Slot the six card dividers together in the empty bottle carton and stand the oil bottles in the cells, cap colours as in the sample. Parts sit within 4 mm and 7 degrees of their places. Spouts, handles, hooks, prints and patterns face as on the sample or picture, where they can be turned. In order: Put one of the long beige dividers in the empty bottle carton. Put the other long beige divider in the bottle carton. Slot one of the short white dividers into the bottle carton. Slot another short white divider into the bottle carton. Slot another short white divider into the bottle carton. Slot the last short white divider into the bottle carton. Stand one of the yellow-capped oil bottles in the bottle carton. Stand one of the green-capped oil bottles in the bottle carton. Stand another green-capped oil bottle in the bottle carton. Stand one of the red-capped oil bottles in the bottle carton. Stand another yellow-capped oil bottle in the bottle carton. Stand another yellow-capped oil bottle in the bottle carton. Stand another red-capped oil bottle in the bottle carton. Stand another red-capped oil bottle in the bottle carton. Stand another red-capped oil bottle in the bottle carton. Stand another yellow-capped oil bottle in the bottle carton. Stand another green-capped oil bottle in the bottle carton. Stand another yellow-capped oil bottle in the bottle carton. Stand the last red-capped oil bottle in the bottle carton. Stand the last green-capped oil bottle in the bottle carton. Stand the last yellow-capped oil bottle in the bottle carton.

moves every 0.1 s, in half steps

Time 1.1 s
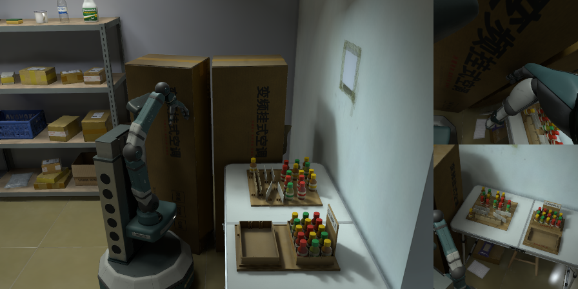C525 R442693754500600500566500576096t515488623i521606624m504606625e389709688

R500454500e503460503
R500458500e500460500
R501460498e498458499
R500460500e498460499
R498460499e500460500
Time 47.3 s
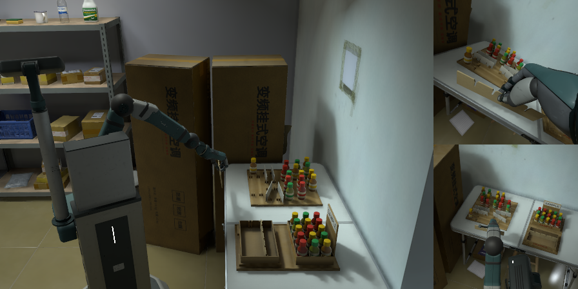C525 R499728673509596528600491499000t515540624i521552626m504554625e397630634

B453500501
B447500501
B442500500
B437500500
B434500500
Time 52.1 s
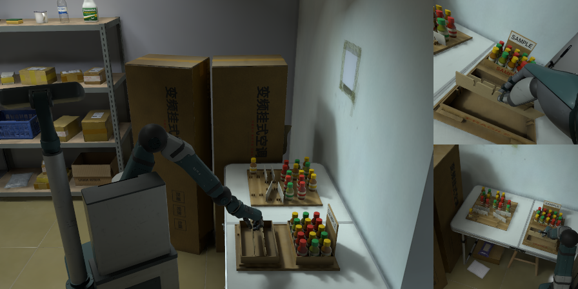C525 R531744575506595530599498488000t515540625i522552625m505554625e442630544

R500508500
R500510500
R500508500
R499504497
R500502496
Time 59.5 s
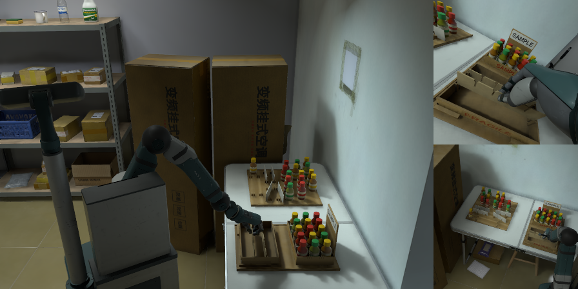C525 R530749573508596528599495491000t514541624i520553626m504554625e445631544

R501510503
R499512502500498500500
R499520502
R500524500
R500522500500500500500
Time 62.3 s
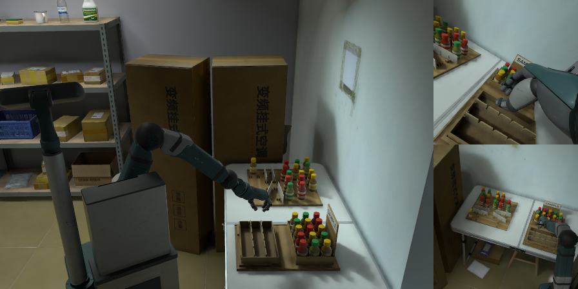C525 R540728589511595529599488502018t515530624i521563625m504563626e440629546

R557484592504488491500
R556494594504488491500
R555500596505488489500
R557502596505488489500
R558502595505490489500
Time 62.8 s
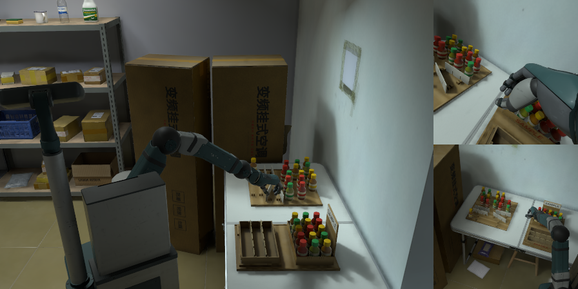C525 R556726615515593533597480513018t515530624i521563625m504563626e453639557

R557502592505490489500
R557502592504490491500
R558504595504492491500
R558506595504492491500
R557510592504492491500
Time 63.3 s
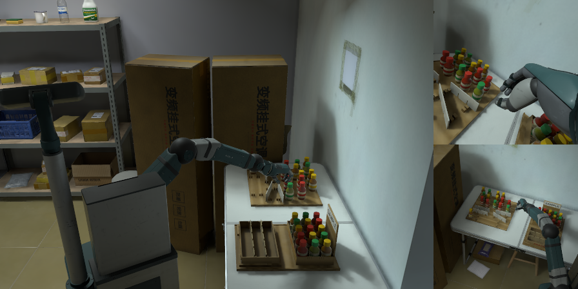C525 R572726641519591538594472521018t515530624i521563625m504563626e465655569

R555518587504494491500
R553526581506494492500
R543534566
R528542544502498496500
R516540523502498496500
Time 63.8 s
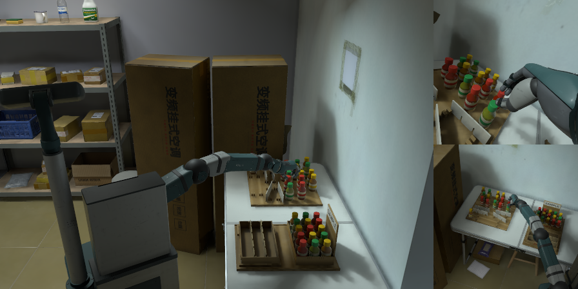C525 R584734660521589541591467525018t515530624i521563625m504563626e475683580

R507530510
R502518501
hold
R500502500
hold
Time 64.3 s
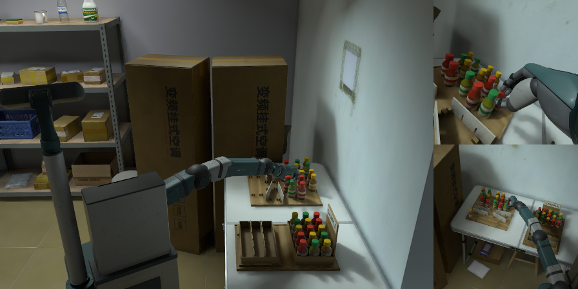C525 R585738661522588541591466525018t515530624i521563625m504563626e476688581

hold
R498492499503502503500t500502500i500499500m500499500
R498486499506504507500t500507498i500496499m500497499
R497482501507506508500t500502500i500499500m500499500
R497482503509508509500t500507498i500496499m500497499
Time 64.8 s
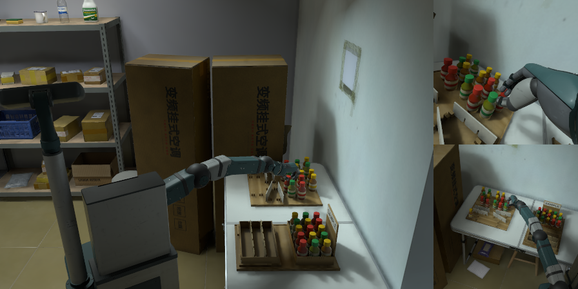C525 R584735662519587545593469520012t515534624i521561625m504561625e476687581

R493486506510508511500t500499500i500501500m500499500
R490490507509508513500t500505499i500497499m500497499
R490492508509508513500t500498501i500501501m499500500
R487494509512508512500t500504499i500497499m500499499
R484498510513510515500t501507498i500495499m500497499
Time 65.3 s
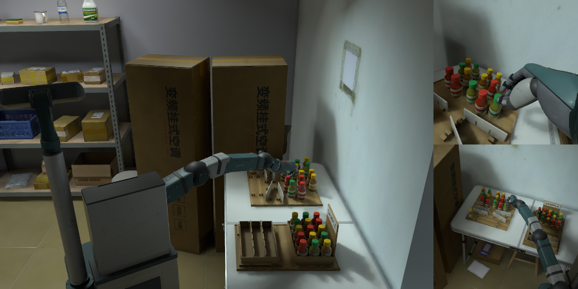C525 R581733664513585551597478511008t515536623i521560625m504559625e475685581

R482500511514512517500t500497501i500501501m500501501
R478502514512510517500
R477506516511508514500
R483516514507506508500i500501500
R487526509503500503500
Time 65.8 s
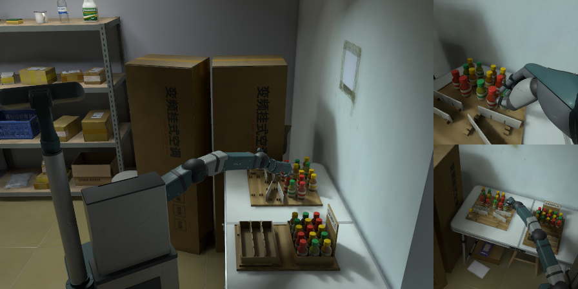C525 R576735668507580559600491501011t515534624i521560626m504560625e473682582

R493526506
R497520503
R500512500500500500500
R500504500
hold
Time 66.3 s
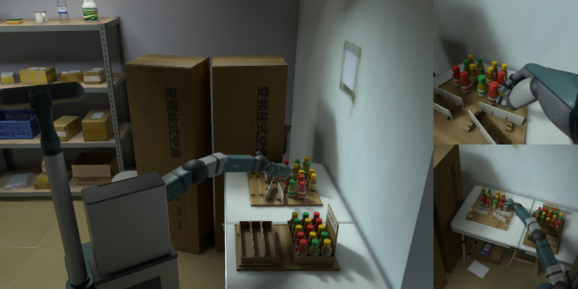C525 R575739668507580559600491501012t515534624i521560625m504560625e473683583

hold
R498512499
R498526499
R500542500
R500550500
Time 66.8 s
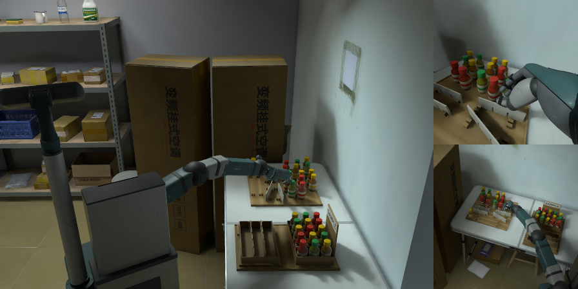C525 R575746668507580559600491501012t515534624i521560625m504560625e474686583

R500548500
R500536500
R500530500
R500526500
R500522500
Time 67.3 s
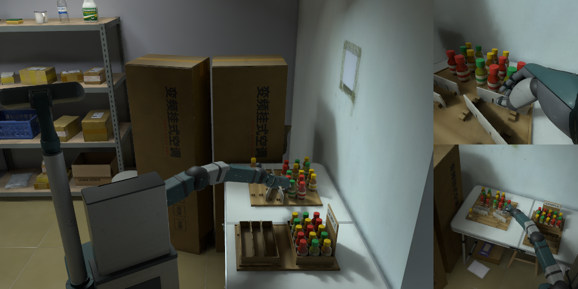C525 R575755668507580559600491501012t515534624i521560625m504560625e475691584

R500516500
R500508500
hold
hold
Rt500505500i500495500m500495500
hold
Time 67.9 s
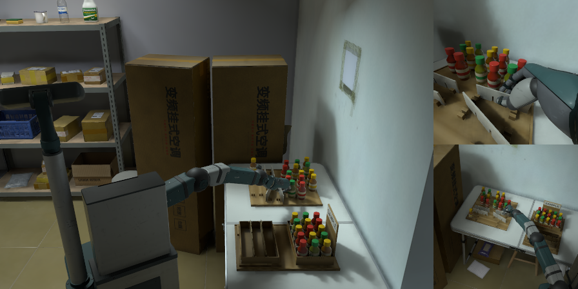C525 R575757669507580559600491501008t515535624i521558626m504558626e475693584

Rt500505500i500495500m500494500
Rt500505500i500494500m500494500
Rt500504500i500495500m500495500
Rt500501499i500498499m500499499
Rt500506497i499497498m500498498
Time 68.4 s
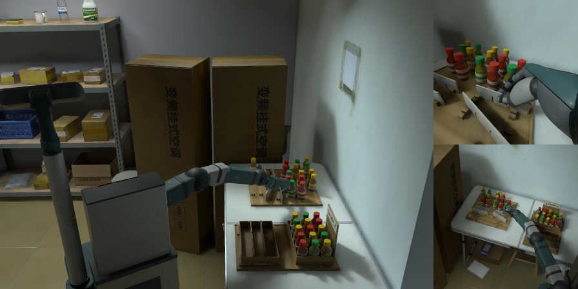C525 R575757668507580559600491501000t515538625i521553626m504553626e475693584

Rt501512495i499494497m501497497
Rt501515495i499492497m501496498
R500498500
R500488500m500496498
R501474498t501512495i500491496
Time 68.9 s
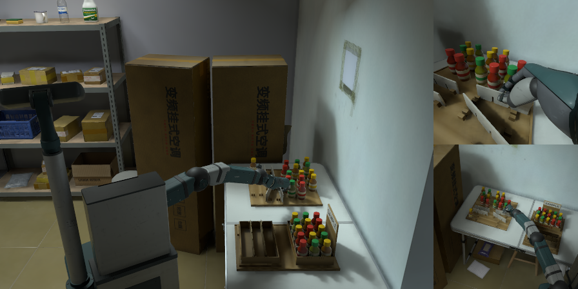C525 R575756669507580559600491501000t515541624i521554625m505553625e475692584

R499450497
R496428494
R489412486
R481408474499502502500
R473414457
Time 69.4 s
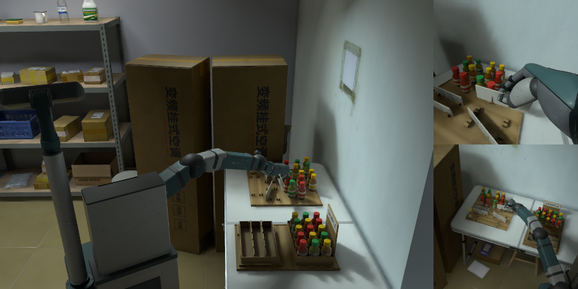C525 R572734664507580559600491500000t515540624i522553625m504553625e471676581

R465426442500504500500
R456444432500504500500
R450460422499506502500
R448476417499506502500
R445486413500506500500
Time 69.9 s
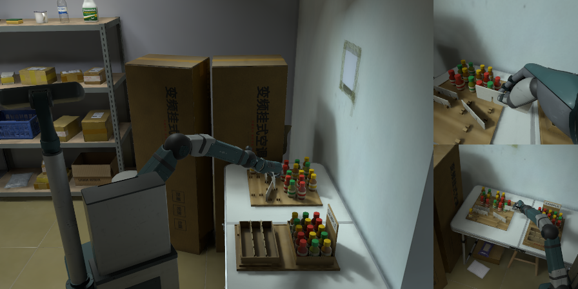C525 R559722643511580559599491495000t515540624i522553625m504553625e460649569

R445496413499508502500
R445500413499508502500
R446502412499508502500
R446502412499508502500
R446502412499510502500
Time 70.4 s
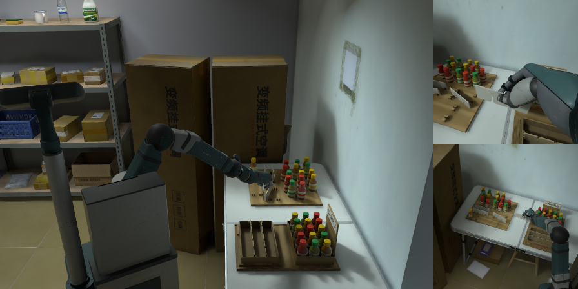C525 R545721619515580559599491486000t515540624i522553625m504553625e446634556

R445502413499510502500
R446504412499510502500
R447508414499510502500
R450512418500510500500
R453516424500510500500
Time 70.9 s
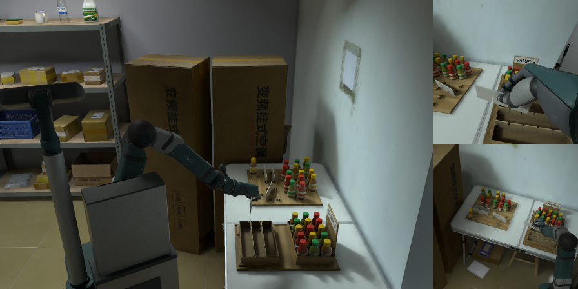C525 R530723596521579557597491477000t515540624i522553625m504553625e432626546

R463522437499510502500
R475526453499508502500
R487524474
R494520489
hold
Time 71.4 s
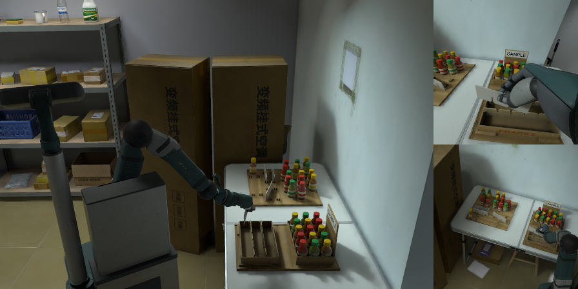C525 R525729587523580556596492472000t515540624i522553625m504553625e430625543

hold
hold
hold
B501500499
Rt502513496i499493497m500495498 B506500494
R500500500 B512500487
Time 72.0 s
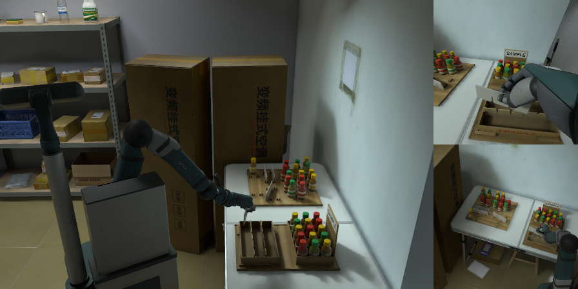C525 R525729587523580556595492471000t516540624i522553625m504553625e430625544

B519500480
B525499474
R500500500 B531499467
B536499462
B541498457
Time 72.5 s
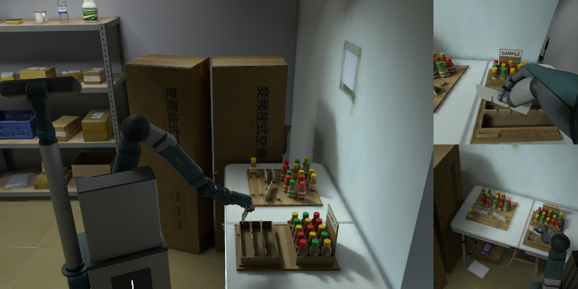C525 R526729588530580552591492460000t516541624i522554625m504553625e426625555

R501500498 B547498450
B552497446
R500500500500500500500 B556497441
B559497438
B563496435
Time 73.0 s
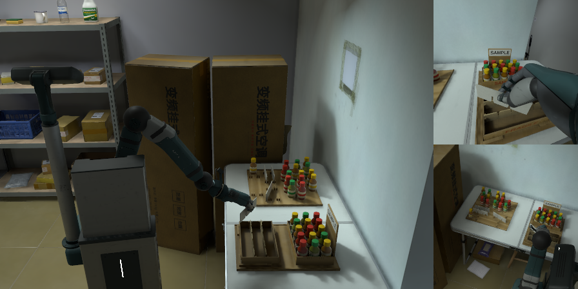C525 R527729590541580544580492440000t516541624i522554625m504553625e423625579

B566496430
B568495429
B570495427
B571495427
B572495426
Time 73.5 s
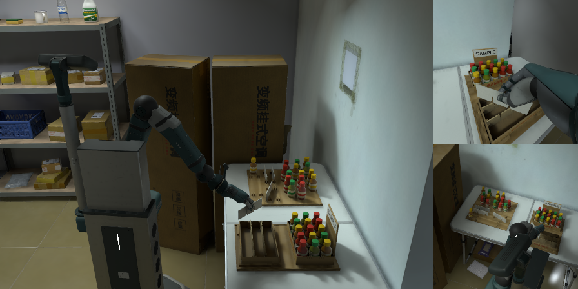C525 R529729592552580531560492420000t516541624i522554625m504553625e426625610

B572495425
B571495426
B570495426
B569495428
B567495431
